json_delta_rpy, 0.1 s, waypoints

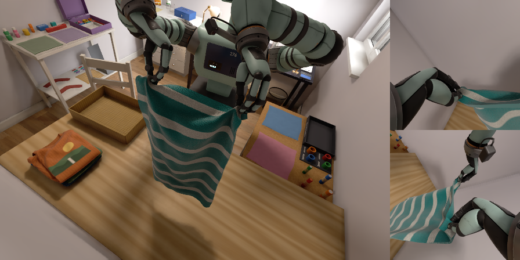R 602 -69 561, 43 0 -90, 26 96 13, 1, tips 12 35 103, 14 50 105, 3 49 104. L 603 129 561, 42 0 -91, -71 -63 -33, 0, tips 13 -37 103, 17 -50 105, 3 -48 104. Base. Camera 904 116 794, -64 -15 -75, -36 93 12

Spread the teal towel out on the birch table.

{"right": {"position": {"x": -0.8, "y": 0.2, "z": 0.4}, "rotation": {"roll": -0.2, "pitch": 0.2, "yaw": -0.1}, "grip": 0.00, "thumb": {"thumb_x": 3.8, "thumb_y": 21.9, "thumb_z": -11.1}, "index": {"index_x": 3.3, "index_y": -16.1, "index_z": -6.3}, "middle": {"middle_x": 0.5, "middle_y": -4.4, "middle_z": -2.2}}, "left": {"position": {"x": -1.0, "y": 0.5, "z": 1.3}, "rotation": {"roll": -0.1, "pitch": 0.2, "yaw": 0.0}, "thumb": {"thumb_x": 3.1, "thumb_y": -19.8, "thumb_z": -10.0}, "index": {"index_x": 0.2, "index_y": 14.7, "index_z": -6.6}, "middle": {"middle_x": 0.5, "middle_y": 6.9, "middle_z": -3.4}}, "base": {"forward": 4.6, "left": 3.7, "turn_left": -4.8}}
